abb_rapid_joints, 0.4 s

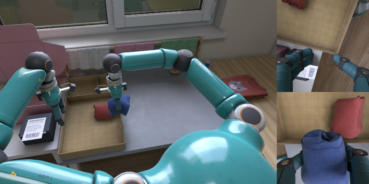R joints 138 33 -74 83 104 -98 100, 492 67 109, 0 -1 -100, 95 -31 0, 26, tips 0 -22 146, 12 20 146, -12 21 146. L joints 146 88 -86 99 -67 104 -144, 503 299 179, 0 0 -100, -99 15 0, 45, tips 0 31 146, 12 -30 147, -12 -30 147. Torso joints 263. Base. Camera -66 301 721, 64 -39 -65, -52 -85 0
T_ROB_R: MoveAbsJ [138.0,32.7,-73.5,82.6,104.1,-98.0,99.6], vmax, fine, tool0;
T_ROB_R: g_MoveTo 25.8;
T_ROB_R: Set_thumb [0.0,-22.2,145.7];
T_ROB_R: Set_index [11.5,20.3,146.3];
T_ROB_R: Set_middle [-11.5,21.0,146.1];
T_ROB_L: MoveAbsJ [145.7,88.0,-85.9,99.1,-66.9,103.6,-144.3], vmax, fine, tool0;
T_ROB_L: g_MoveTo 44.8;
T_ROB_L: Set_thumb [0.0,31.5,145.7];
T_ROB_L: Set_index [11.5,-30.4,147.1];
T_ROB_L: Set_middle [-11.5,-30.5,146.9];
Set_torso [263.3];
Set_base [0.0,0.0,0.0];

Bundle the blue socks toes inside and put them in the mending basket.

T_ROB_R: MoveAbsJ [139.0,23.3,-74.1,76.3,102.2,-96.4,104.0], vmax, fine, tool0;
T_ROB_R: g_MoveTo 24.4;
T_ROB_R: Set_thumb [0.0,-21.1,144.9];
T_ROB_R: Set_index [11.5,20.2,146.3];
T_ROB_R: Set_middle [-11.5,20.2,146.0];
T_ROB_L: MoveAbsJ [145.0,89.1,-85.6,94.3,-68.5,105.5,-146.4], vmax, fine, tool0;
T_ROB_L: g_MoveTo 45.0;
T_ROB_L: Set_thumb [0.0,31.6,145.7];
T_ROB_L: Set_index [11.5,-30.6,147.0];
T_ROB_L: Set_middle [-11.5,-30.7,146.9];
Set_base [0.0,-0.1,0.0];
